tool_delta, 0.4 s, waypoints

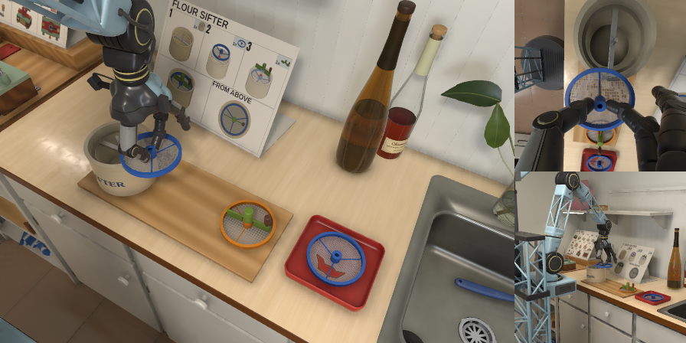R -201 592 563, 0 100 -1, 40 1 92, 17, tips 0 -21 175, 30 96 176, 0 19 177, -30 96 176. Camera 770, 3 76 65, 100 -4 0

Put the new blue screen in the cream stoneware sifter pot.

R610521496500500500485t500506498i500500500m500489496r500500500
